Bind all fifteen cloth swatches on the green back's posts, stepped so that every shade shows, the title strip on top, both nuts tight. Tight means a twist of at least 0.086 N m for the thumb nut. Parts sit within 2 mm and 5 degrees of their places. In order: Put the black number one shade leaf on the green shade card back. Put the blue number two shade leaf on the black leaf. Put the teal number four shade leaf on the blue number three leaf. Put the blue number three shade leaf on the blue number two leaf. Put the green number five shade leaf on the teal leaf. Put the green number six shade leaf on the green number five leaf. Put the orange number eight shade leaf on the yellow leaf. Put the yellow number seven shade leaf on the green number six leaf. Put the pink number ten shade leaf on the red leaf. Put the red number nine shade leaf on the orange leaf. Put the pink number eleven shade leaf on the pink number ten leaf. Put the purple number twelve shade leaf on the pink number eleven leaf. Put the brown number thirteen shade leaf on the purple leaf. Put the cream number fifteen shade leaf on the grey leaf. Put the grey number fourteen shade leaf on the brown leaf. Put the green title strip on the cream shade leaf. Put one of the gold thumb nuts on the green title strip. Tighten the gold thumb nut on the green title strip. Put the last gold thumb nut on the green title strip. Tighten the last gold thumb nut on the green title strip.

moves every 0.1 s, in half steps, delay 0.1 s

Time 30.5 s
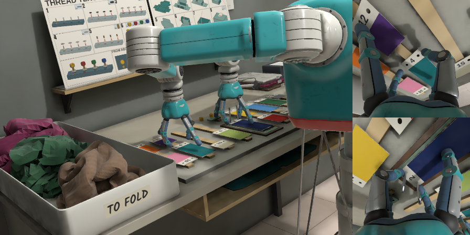C516 R532603598500600500425500434042t500472623i582500618m500527623r417500618e592537639 L486603557500600500577500564058t500536624i592500612m500465623r409500613e479525488

R501456498t500493501i511500492m500509501r490500492
R501432498m500505500
R503420505m500501500
R513432529t500501500
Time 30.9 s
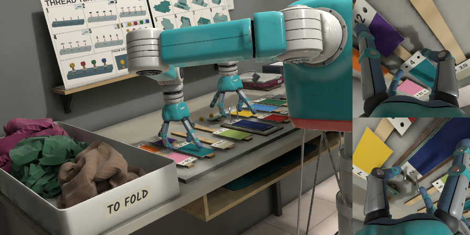C516 R532592598500600500425500434058t500464623i596500609m500536623r405500610e592530640 L486604556500600500577500564058t500536624i592500612m500465623r409500613e479525488

R522456555t500501500
R530484577
R535504589
R537514590500502500500e562498535
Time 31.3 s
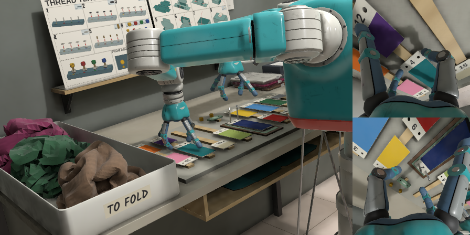C516 R536585612500600500425500434057t500465623i596500609m500535623r404500608e603527647 L486604556500600500577500564058t500536624i592500612m500465623r409500613e479525488

R537518590
R537520590
R535522589
R532524581
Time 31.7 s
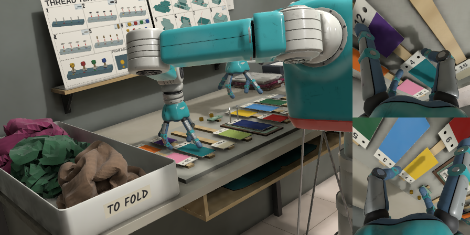C516 R544590632499600500424499435057t500465623i596500609m500535623r404500608e615528653 L486604556500600500577500564058t500536624i592500612m500465623r409500613e479525488

R528526570501502498500
R518526544
R510524519
R505516507
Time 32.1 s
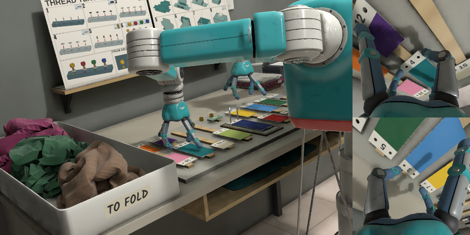C516 R549596645500600500424500435057t500465623i596500609m500535623r404500608e620531655 L486604557500600500577500564058t500536624i592500612m500465623r409500613e479525488

R502508501
hold
hold
hold
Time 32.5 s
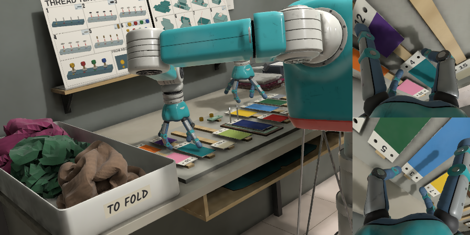C516 R549598645500600500424500435057t500465623i596500609m500535623r404500608e620532655 L486604556500600500577500564058t500536624i592500612m500465623r409500613e479525488

R501508498 L503498500t500491500m500509500r495500495
R502520501 L503500500t500497499m500503499
R502522501 Lt500493498i503500497m500510498r496500497
R501514498 Lt500496499i504500496m500504499r495500496
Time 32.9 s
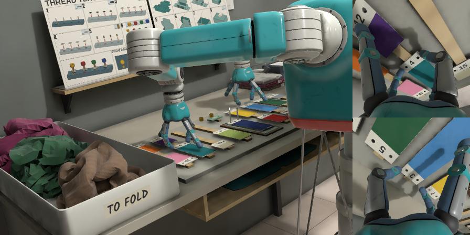C516 R549602646500600500424500435057t500465623i596500609m500535623r404500608e620534654 L486604557500600500577500564049t500531623i592500612m500469623r408500612e479525489

R501506498 Lt500493499i503500498m500509498r497500498
R501502498 L501500498t500494499i501500499m500509498r501500500
Lt500494498i499500500m500510497r503500502
Lt500493498i497500502m500511497r505500504
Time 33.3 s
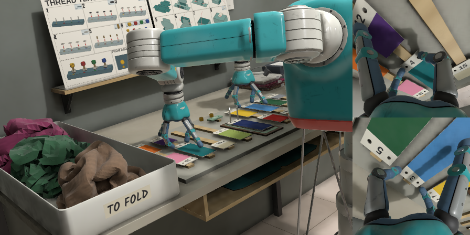C516 R549603645500600500424500435057t500465623i596500609m500535623r404500608e620534654 L486604557500600500577500564042t500527622i592500612m500472622r408500611e479525489

Li495500504m500512496r505500504
Lt500492497i495500504m500514495r505500504
Lt500491497i494500504m500515495r506500504
Lt500490496i495500503m500516494r505500504
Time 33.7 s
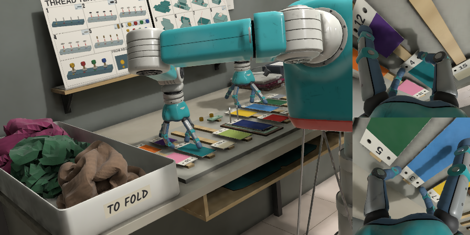C516 R549603645500600500424500435057t500465623i596500609m500535623r404500608e620534654 L486604557500600500577500564042t500527622i587500616m500472622r413500616e479525489

Lt500489496i495500503m500518494r505500503
Lt500488495i494500503m500519493r504500503
Rt500505500m500496500 Li494500503r502500501
R502498501t500511500m500489500 Li495500503r502500501
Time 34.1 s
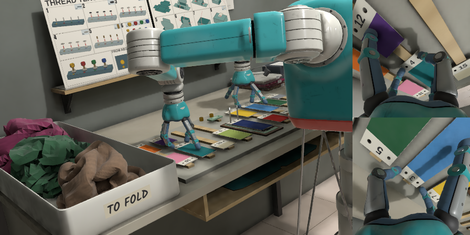C516 R549603645500600500424500435055t500466623i596500609m500535623r404500608e620534654 L486604557500600500577500564042t500527622i580500619m500472622r417500619e479525489

R502500501t500504499i499500500m500494499r501500501 Li495500502r499500499
Rt500503500i500500499m500498500r499500500
Rt500504500i501500500m500495500
Rm500496500
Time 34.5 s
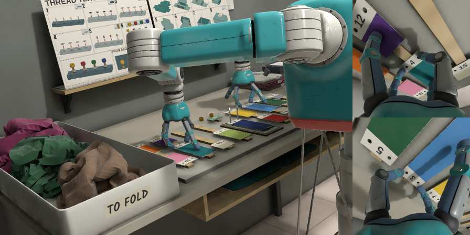C516 R549603646500600500424500435043t500472623i595500609m500529623r403500608e620534654 L486604557500600500577500564042t500527622i575500621m500472622r420500621e479525489

hold
R501502498t500502499m500498499
Rt500507497i498500502m500490497r502500502
Rt500512495i495500504m500483494r505500504
Rt500516494i495500504m500479492r505500504
R501500498i495500504r505500504
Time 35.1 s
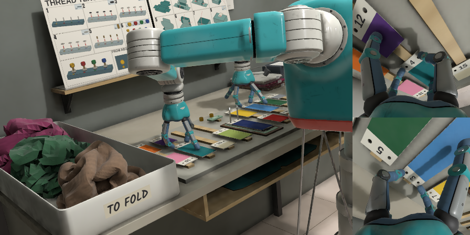C516 R549603646500600500424500435042t500474623i594500611m500529623r406500611e620534654 L486604557500600500577500564042t500527622i575500621m500472622r420500621e479525489

R501484498i495500504r505500504
R499466492i495500504r505500504
R489450470i494500504m500478491r506500504e490472500
R479444444i494500504r506500504
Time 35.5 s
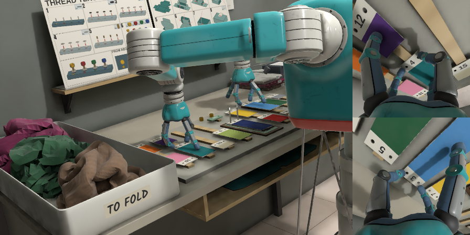C516 R549599644500600500424500435041t500475623i588500615m500529623r412500615e619531655 L486604557500600500577500564042t500527622i575500621m500472622r420500620e479525489

R473448423t500514494i494500504r506500504
R469458415i494500503r506500503
R468464411i494500503r505500503
R468470411
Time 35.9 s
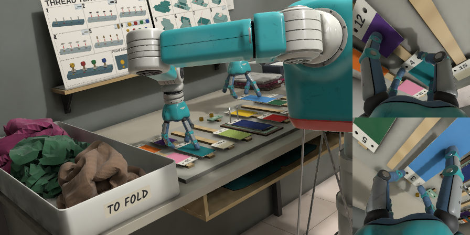C516 R543589628500600500424500435041t500475623i581500619m500529623r419500619e610528651 L486604557500600500577500564042t500527622i575500621m500472622r420500620e479525489

R466478407i495500502r504500502
R466486407r502500501e437496463
R468492414e443496463
R472498425499500502500r501500500e451502465
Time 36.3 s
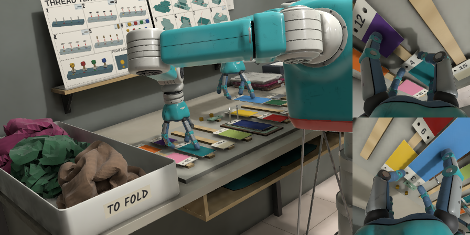C516 R536585610500600500424500435041t500475623i576500621m500529623r422500621e600527646 L486604557500600500577500564042t500527622i575500621m500472622r420500620e479525489

R484510450e466506475
R494518476e485512487
R498514493r502500501
hold
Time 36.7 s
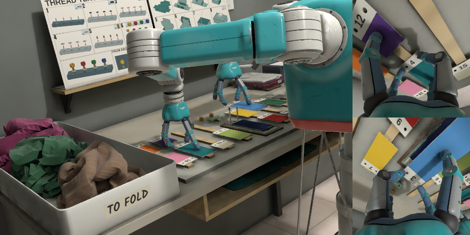C516 R532588599500600500424500435041t500475623i575500622m500529623r423500621e592528640 L486604557500600500577500564042t500527622i575500621m500472622r420500620e479525489

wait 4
R501498498
hold
hold
hold
R503498500
R503498500500502500500
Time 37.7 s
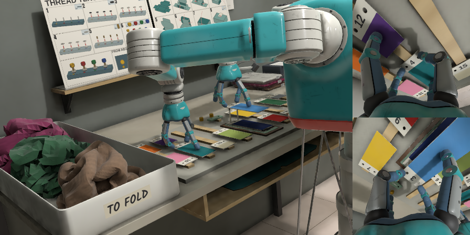C516 R532588599500600500424500435041t500475623i575500622m500529623r425500622e592529640 L486604557500600500577500564042t500527622i575500621m500472622r419500620e479525489

R502500501
R502502501
R503504500
R501504498
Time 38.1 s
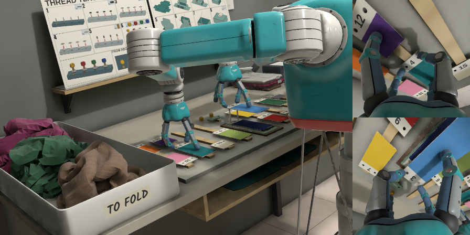C516 R532589599500600500423500436041t500475623i575500622m500529623r425500622e592529640 L486604557500600500577500564042t500527622i575500621m500472622r419500620e479525489

R498504496
R500506497
R503506503
R502504504
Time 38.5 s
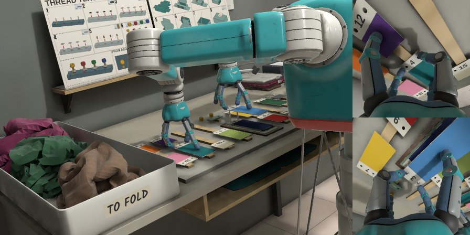C516 R532591599500600500423500436041t500475623i575500622m500529623r425500622e592530640 L486604557500600500577500564042t500527622i575500621m500472622r419500620e479525489

R499500502
R498500499
R503502497
hold
R503504497
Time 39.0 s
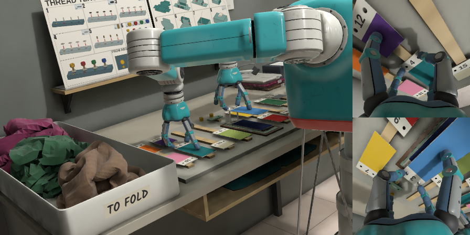C516 R532591599500600500423499436041t500474623i575500622m500529623r425500622e592531640 L486604557500600500577500564042t500527622i575500621m500472622r419500620e479525489

R498500499
hold
hold
R501510498
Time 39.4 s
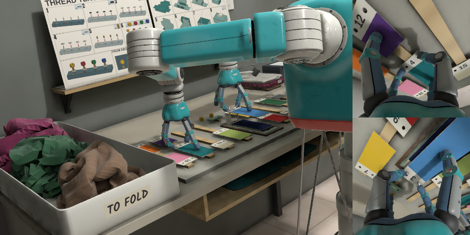C516 R532592599500600500423500436041t500474623i575500622m500529623r425500622e592531640 L486604557500600500577500564042t500527622i575500621m500472622r419500620e479525489

R501524498
R501534498
R500536500
R502532501
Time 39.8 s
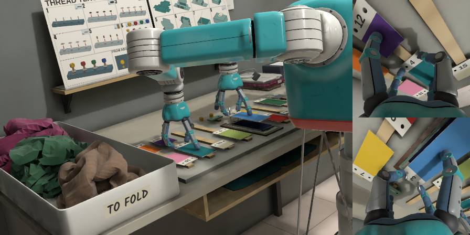C516 R532598599500600500423500436041t500474623i575500622m500529623r425500622e592535639 L486604557500600500577500564042t500527622i575500621m500472622r419500620e479525489

R503520500
R501508498
hold
hold
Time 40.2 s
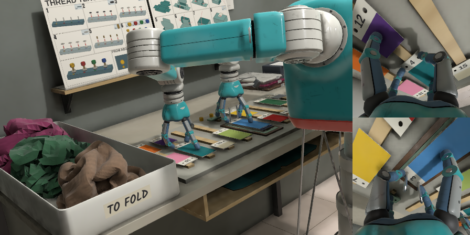C516 R532602599500600500423499436041t500474623i575500622m500529623r425500622e592537639 L486604557500600500577500564042t500527622i575500621m500472622r419500620e479525489

hold
Rt500509496i505500498m500485494r494500497
Rt500499499i511500494m500497498r488500494
Rt500491500i516500491m500505500r480500487
Rt500490500i512500493m500507500
